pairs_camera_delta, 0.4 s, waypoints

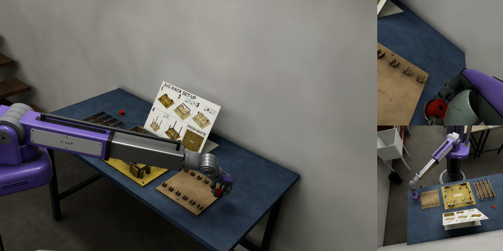R 129 288 1576, -10 87 49, 75 -26 61, 24, tips 15 27 122, 22 67 123, 5 67 123, -12 60 120, -28 62 108. Base. Camera 1105, 9 -86 -50

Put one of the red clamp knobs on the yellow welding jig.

position x=-56 y=-41 z=+37 rotation rx=+2.4 ry=-23.3 rz=-13.0 grip=-15 thumb thumb_x=+2 thumb_y=+16 thumb_z=-5 index index_x=-1 index_y=-12 index_z=-3 middle middle_x=+0 middle_y=-5 middle_z=-2 ring ring_x=+0 ring_y=+0 ring_z=+0 little little_x=+0 little_y=+0 little_z=+0 | base forward=+0 left=+0 turn_left=+0.0
